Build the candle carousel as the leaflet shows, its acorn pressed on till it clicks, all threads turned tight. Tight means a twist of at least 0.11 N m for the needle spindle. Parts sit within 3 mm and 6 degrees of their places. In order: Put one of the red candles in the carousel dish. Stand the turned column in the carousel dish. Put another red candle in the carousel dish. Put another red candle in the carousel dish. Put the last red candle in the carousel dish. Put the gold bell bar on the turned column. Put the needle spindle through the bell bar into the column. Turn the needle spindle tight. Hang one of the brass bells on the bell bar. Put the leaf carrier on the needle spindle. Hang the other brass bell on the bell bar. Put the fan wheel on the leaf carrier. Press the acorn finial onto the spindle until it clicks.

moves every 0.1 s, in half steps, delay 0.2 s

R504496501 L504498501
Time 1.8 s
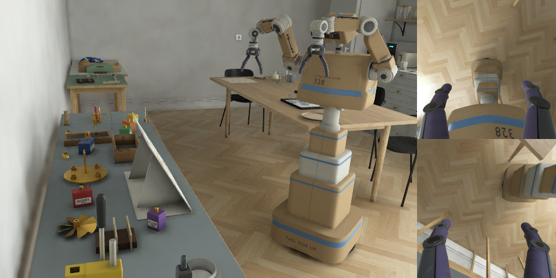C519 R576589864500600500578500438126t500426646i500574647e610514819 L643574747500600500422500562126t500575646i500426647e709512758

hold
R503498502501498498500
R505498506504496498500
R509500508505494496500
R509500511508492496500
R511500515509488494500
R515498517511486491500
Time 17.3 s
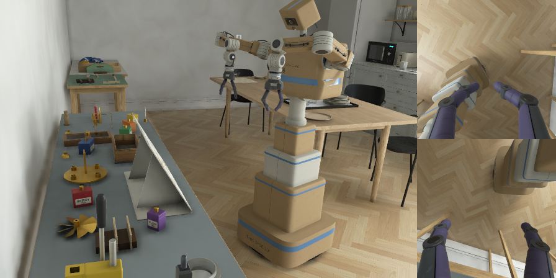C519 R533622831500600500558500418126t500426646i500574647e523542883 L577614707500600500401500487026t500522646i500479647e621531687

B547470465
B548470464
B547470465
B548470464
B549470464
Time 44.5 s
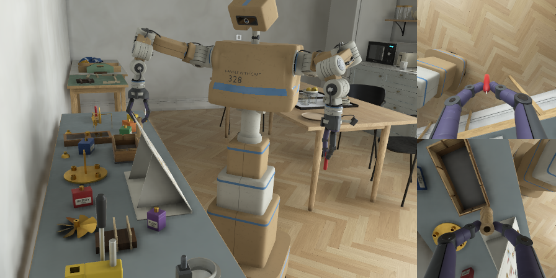C519 R426620656500600500600500491017t500484645i500517646e426535708 L609620560500600500500500400007t500512646i500489647e631538609

B519502488
B524503485
B529503483
B533503481
B536504478
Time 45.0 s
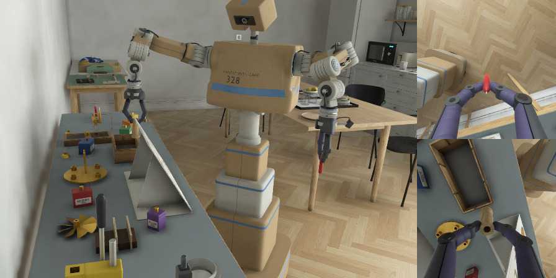C519 R422620653500600500599500487017t500484645i500517646e424535704 L601620550500600500497500400007t500512646i500489647e625538598

B538505476
B542505474
B543505474
B544505474
B546505473
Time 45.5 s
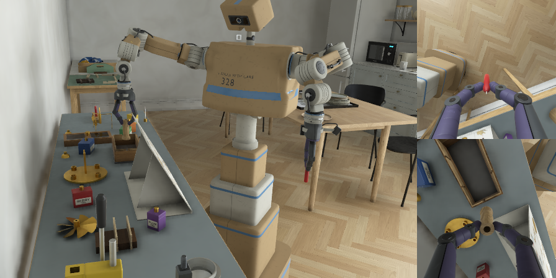C519 R411620645500600500598500479017t500484645i500517646e417535696 L580620526500600500488500401007t500512646i500489647e606538569

B545505473
B546505472
B544505473
B543505474
B541504476
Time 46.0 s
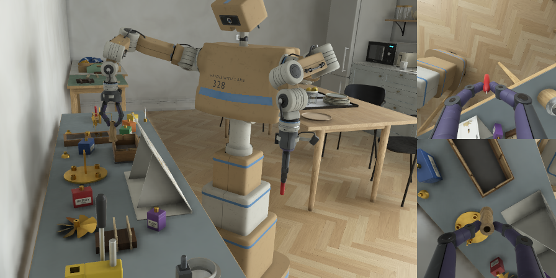C519 R398620637500600500595500469017t500484645i500517646e409535687 L555620503500600500478500402007t500512646i500489647e585538543

B537504478
B533504480
B531504481
B527503484
B522503487
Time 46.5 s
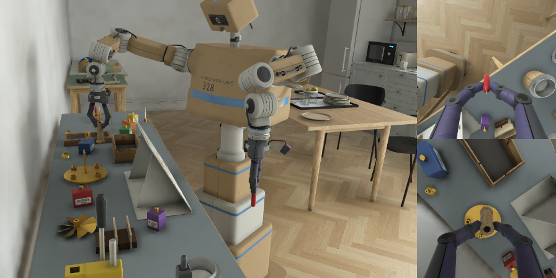C519 R388620632500600500592500462017t500484645i500517646e403535682 L534620486500600500471500404007t500512646i500489647e570538526

B517502490
B512501493
B507501496
hold
hold
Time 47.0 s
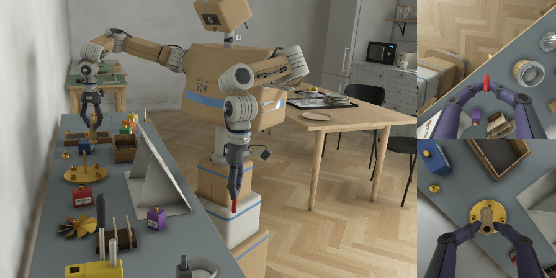C519 R381620630500600500591500458017t500484645i500517646e399535679 L520620477500600500466500406007t500512646i500489647e558538515

hold
hold
hold
R498494487500498500500
R494490471500496500500
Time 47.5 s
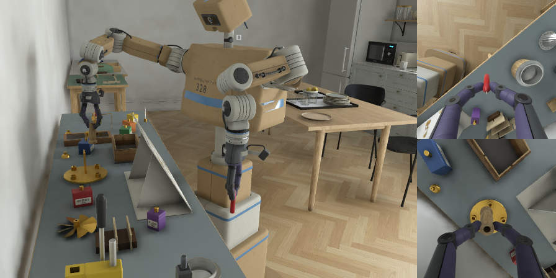C519 R381620630500600500591500458017t500484645i500517646e399535678 L520620477500600500466500406007t500512646i500489647e557538515

R488484453500494500500
R486480442498492499500
R486488442498492499500
R489498452500492500500
R494508471500494500500
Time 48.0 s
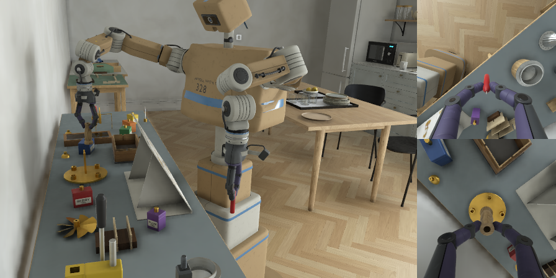C519 R378617619501600500593499462017t500484645i500517646e401533665 L520620477500600500466500406007t500512646i500489647e557538515

R498514487
R499510497
hold
hold
R503498502
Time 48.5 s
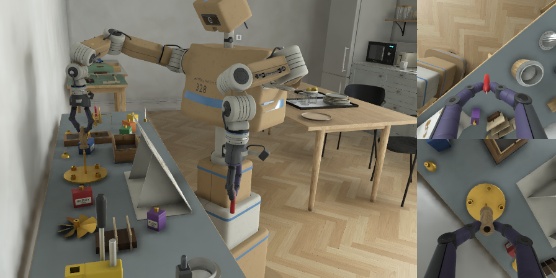C519 R376620613501600500594499465017t500484645i500517646e401535659 L520620477500600500466500406007t500512646i500489647e558538515

hold
hold
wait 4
R501498505
hold
hold
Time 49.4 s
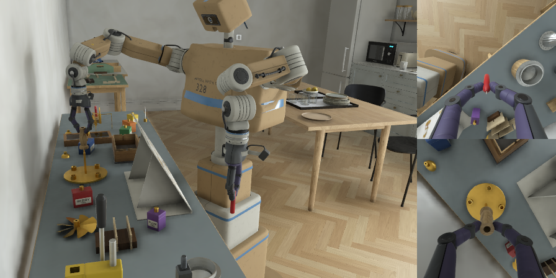C519 R376620613501600500594499465017t500484645i500517646e401535659 L520620477500600500466500406007t500512646i500489647e558538515

hold
R502496501
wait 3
R502500504
R503502502
R502504501501500498500
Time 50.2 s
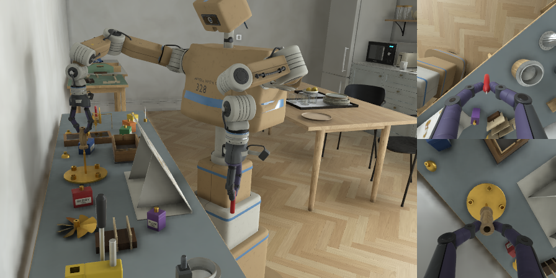C519 R376620613501600500594499465017t500484645i500517646e401535659 L520620477500600500466500406007t500512646i500489647e558538515

R502506501
R503508502
R503510502
R502508504
R501506503
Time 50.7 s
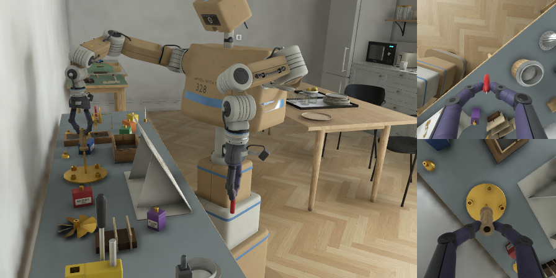C519 R376622613502600501594498465017t500484645i500517646e401537658 L520620477500600500466500406007t500512646i500489647e558538515

R502504501
R503504502
R502504504
R502506504
R502506504
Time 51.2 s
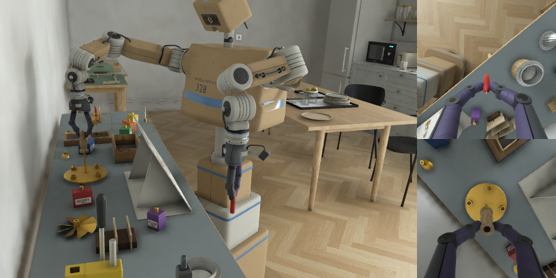C519 R376624613502600500594498465017t500484645i500517646e401538658 L520620477500600500466500406007t500512646i500489647e558538515

R503506502
R503504502
hold
hold
hold
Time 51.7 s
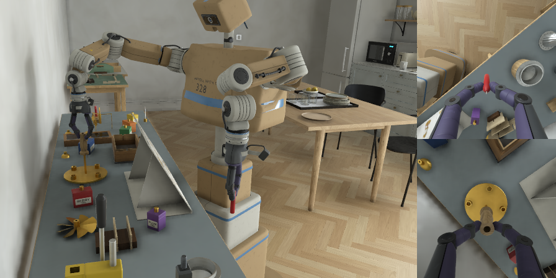C519 R376627613502600501594498465017t500484645i500517646e401539658 L520620477500600500466500406007t500512646i500489647e558538515

R502512501
R502526501
R502538504
R502542504
R502546504
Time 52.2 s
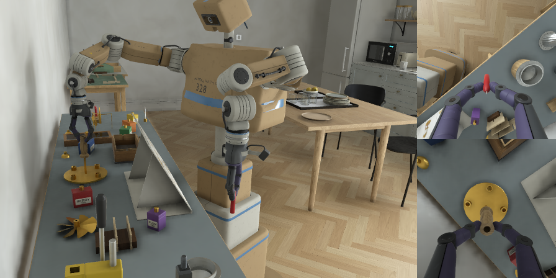C519 R376631613502600501594498465017t500484645i500517646e400541658 L520620477500600500466500406007t500512646i500489647e558538515

R503548502
R502548501
R502544501
R502534504
R502524504t500518492i500471485
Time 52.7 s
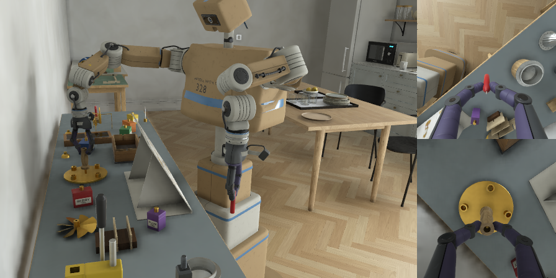C519 R376644613502600501594498465017t500484645i500517646e400549656 L520620477500600500466500406007t500512646i500489647e558538515

R502512504
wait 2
Rt500514495i500478491
Rt500505499i500492498
Rt500499500i500501500
Rt500497500i500503500
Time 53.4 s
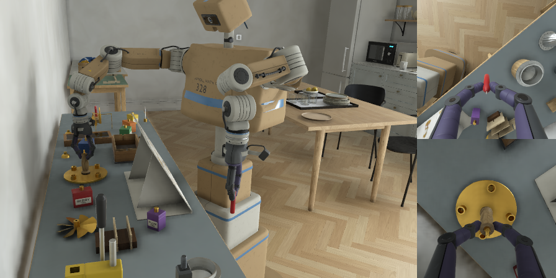C519 R376648613502600500594498465018t500483646i500518646e400552655 L520620477500600500466500406007t500512646i500489647e558538515

Rt500495499i500504499
R502498501t500492500i500506500
Rt500494500
hold
R503494502i500501500
R503482502
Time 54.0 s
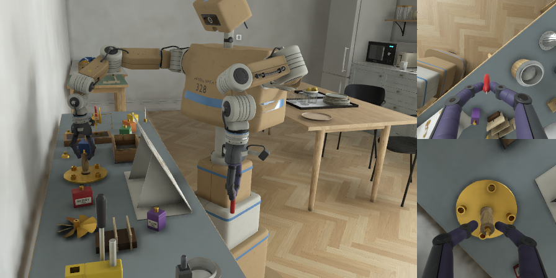C519 R376649613502600501594498465033t500475646i500524647e400553655 L520620477500600500466500406007t500512646i500489647e558538515

R502468504
R502454504
R503448507t500503500i500497500
R509448524t500504499i500493498
R514452546499500502500t500503500i500497500 L502498504
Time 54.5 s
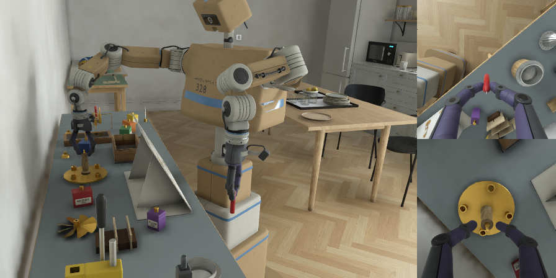C519 R376643613502600500594498465034t500474646i500525647e399549656 L520620477500600500466500406007t500512646i500489647e558538515

R518462560t500506499i500491498
R520476563501500503500t500499501i500501501
R516488551t500505499i500491498
R512494535t500498501i500504501
R508496519
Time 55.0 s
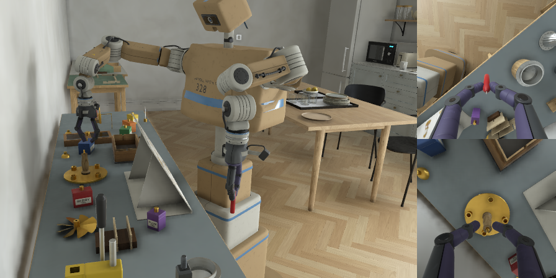C519 R380633625499600500594500465022t500479645i500518646e397542674 L520620477500600500466500406007t500512646i500489647e558538515

hold
hold
Li500525487
hold
hold
hold
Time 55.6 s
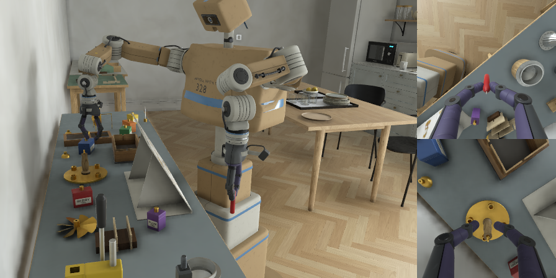C519 R381632629500600500594500465026t500478646i500521646e397542676 L520620477500600500466500406007t500512646i500489647e557538515

L504498505
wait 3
B500500497
B498501487
B495502472
B492503458
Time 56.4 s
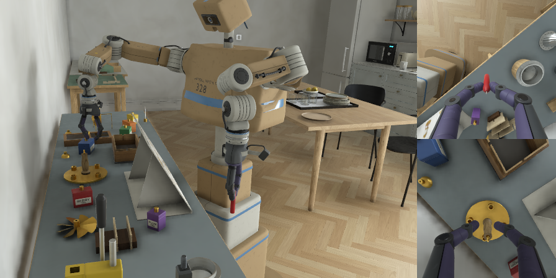C519 R381632629500600500594500465026t500478646i500521646e397542676 L520620477500600500466500406007t500512646i500489647e558538515

B490503446
B488504436
B487505429
B485506423
B486505424
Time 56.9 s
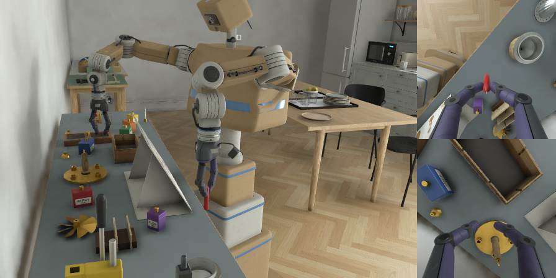C519 R386632658500600500586500448026t500478646i500521646e414542705 L495620483500600500449500414007t500512646i500489647e537538513

B486505427
B487505434
B489504441
B491503452
B494502465
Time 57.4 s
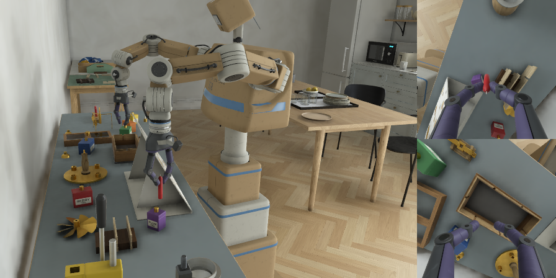C519 R404632696500600500569500428026t500478646i500521646e442543733 L464620499500600500429500430007t500512646i500489647e512538517

B496501480
B499501491
B502501490
B505501480
B506502468
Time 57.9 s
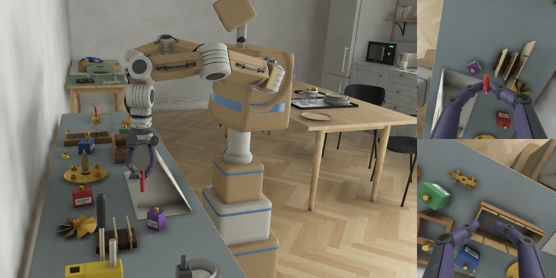C519 R412632708500600500562500422026t500478646i500521646e451543740 L454620506500600500422500437007t500512646i500489647e504538519

B508503457
B511504447
B513505438
B513505431
B514505425
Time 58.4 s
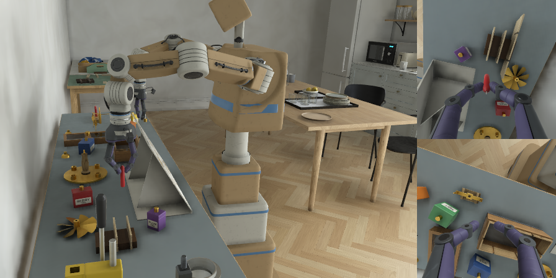C519 R419632721500600500552500415026t500478646i500521646e461543748 L434620516500600500415500447007t500512646i500489647e487538522

B516505419
B516505420
B516505419
B516505418
B515505421
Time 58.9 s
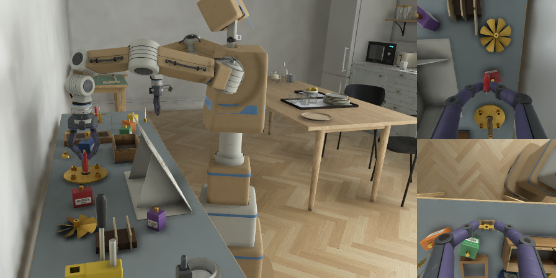C519 R438632746500600500527500404026t500478646i500521646e486542761 L398620544500600500404500472007t500512646i500489647e451538536

B514505426
B513505434
B512504442
L503498498 B510503449
R502498499 B508503459
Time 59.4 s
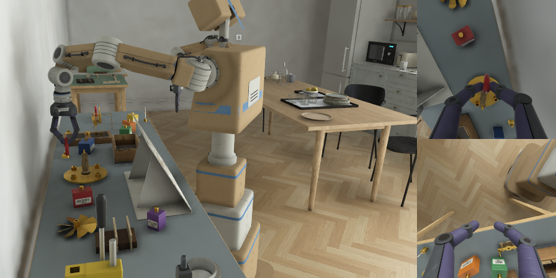C519 R464632766500600500500500400026t500478646i500521646e514542767 L371620582500600500400500499007t500512646i500489647e419538560

B505502471
B503501483
hold
hold
hold
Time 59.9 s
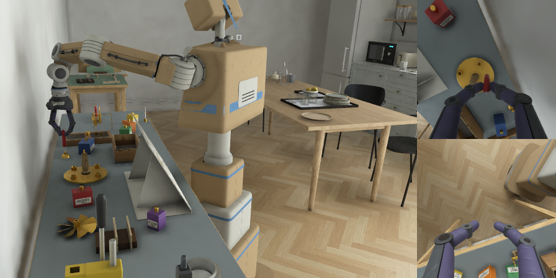C519 R478633772500600500487500401026t500478646i500521646e528543767 L361620603500600500401500512007t500512646i500489647e407538574

hold
L513514493
L521532487
L528558482501498499500
L529580481501496499500
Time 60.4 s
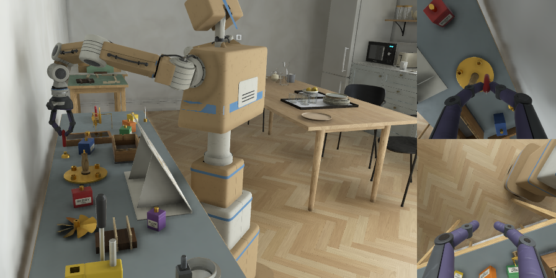C519 R478633772500600500487500401026t500478646i500521646e528543767 L362621602500600500401500512007t500512646i500489647e407538573

L527586484
L521580487501498499500
L513558493501498499500
L508538494
L506518497
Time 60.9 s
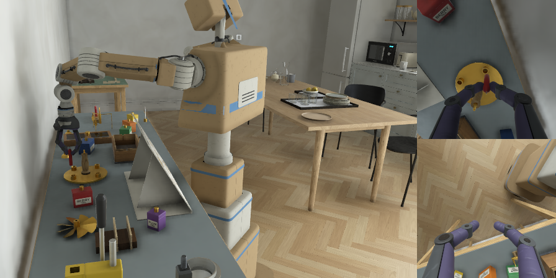C519 R478632772500600500487500401026t500478646i500521646e528543767 L368642598502600501401502510007t500512646i500489647e405550566

hold
hold
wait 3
L501496501
hold
hold
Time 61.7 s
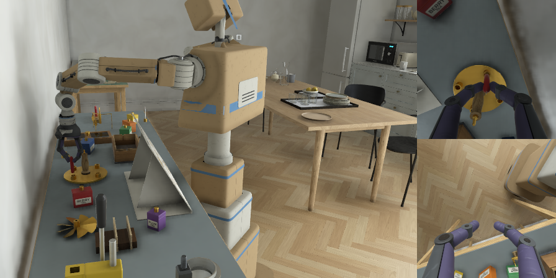C519 R478633772500600500487500401026t500478646i500521646e528543767 L369646598501600501400501509007t500512646i500489647e405552565

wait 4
L501500499
L503502497
L503504497
L503504497
L503504500
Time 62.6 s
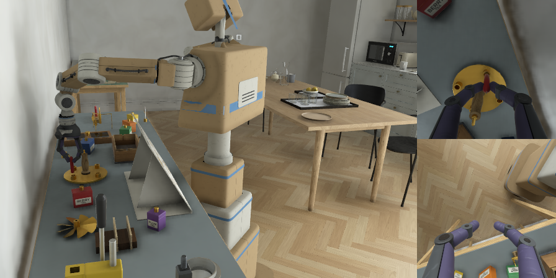C519 R478633772500600500487500401026t500478646i500521646e528543767 L368647598502600501400501510007t500512646i500489647e405552566

L503504500
L504504498
L503506497
L503506497
L503508500
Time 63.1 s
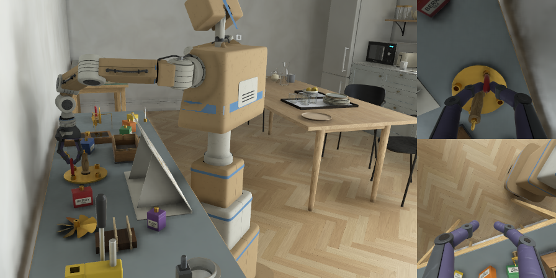C519 R478633772500600500487500401026t500478646i500521646e528543767 L369649598502600501400501510007t500512646i500489647e405553566

L503508500
L501508499
L501506499
L503506497
L504508498
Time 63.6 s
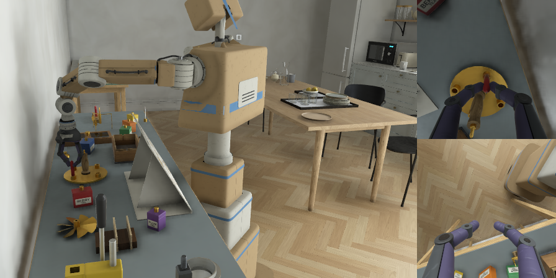C519 R478633772500600500487500401026t500478646i500521646e528543767 L368651598502600501400501510007t500512646i500489647e405555567

L503508497
L501506499
hold
hold
hold
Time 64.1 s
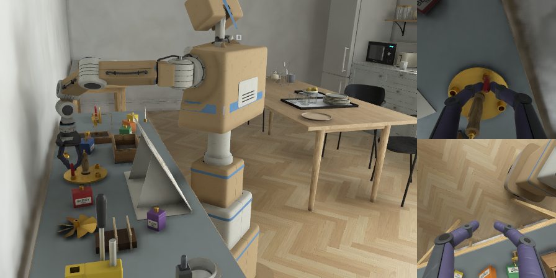C519 R478633772500600500487500401026t500478646i500521646e528543767 L368654598502600501400502509007t500512646i500489647e405556567

Lt500491496i500513494
Lt500501500i500501500
Lt500502500i500498500
Lt500504500i500496500
Lt500506500i500493500
Lt500506500i500493500
Lt500503500i500496500
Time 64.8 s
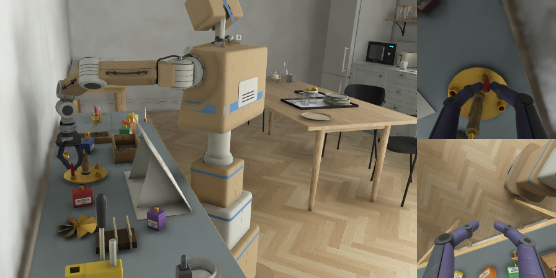C519 R478633772500600500487500401026t500478646i500521646e528543767 L368654598502600501400501510012t500515646i500486647e405556567

hold
L503488500
L503474500
L503458500500496500500
L501444501500492500500
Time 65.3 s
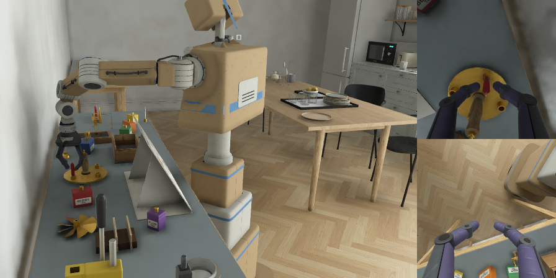C519 R478633772500600500487500401026t500478646i500521646e528543767 L368652598501600501400501510023t500520646i500481647e405555567

L502434504500478500500t500502500i500498500
L503430506500458500500
L503430506497444500500
L502434504497442500500e503460514
L502442504497452500500e503462517
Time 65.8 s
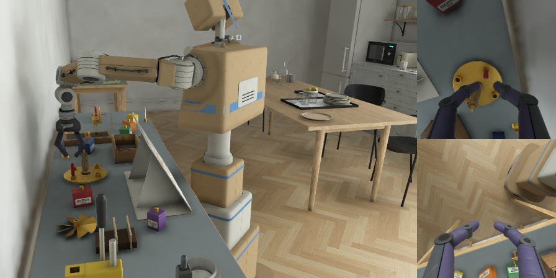C519 R478632772500600500487500401026t500478646i500521646e528543767 L368639599501600501400501493025t500521646i500479647e406549564

L502454504500466500500e503470514
L503474503500480500500e500484517
L503488500
hold
hold
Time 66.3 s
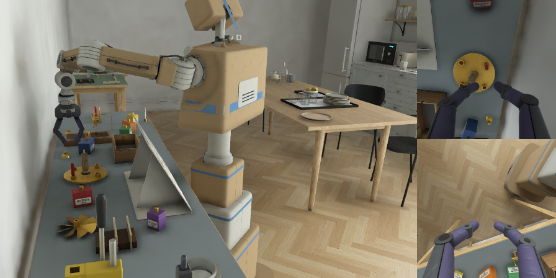C519 R478632772500600500487500401026t500478646i500521646e528542767 L368626600500600500410500456026t500522646i500479647e407540566

L501498499
hold
hold
B500498499
B499491497
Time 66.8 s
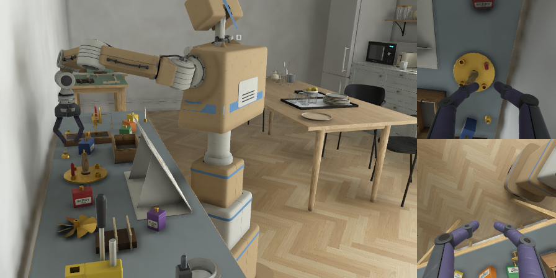C519 R478633772500600500487500401026t500478646i500521646e528542767 L368626600500600500410500456026t500522646i500479647e407541566

B497480495
B496470493
L509492505 B495461490
B493451488
B492444487
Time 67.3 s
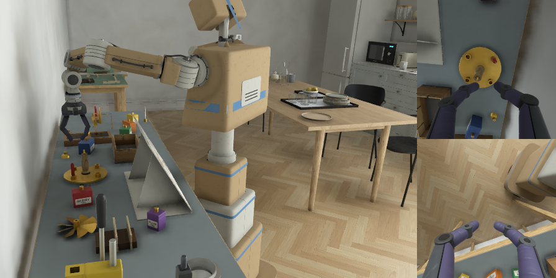C519 R486632780500600500485500401026t500478646i500521646e534543772 L373626610500600500409500458026t500522646i500479647e410540573

B492438485
B491434483
B490432483
B490431483
B491433484
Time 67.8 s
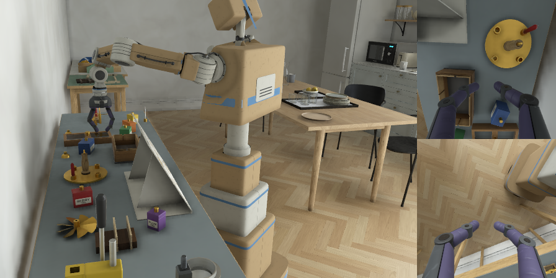C519 R517633810500600500479500402026t500478646i500521646e566542800 L394626647500600500407500463026t500522646i500479647e430540609

B491435484
B491440485
B492445487
B494453489
B495462491
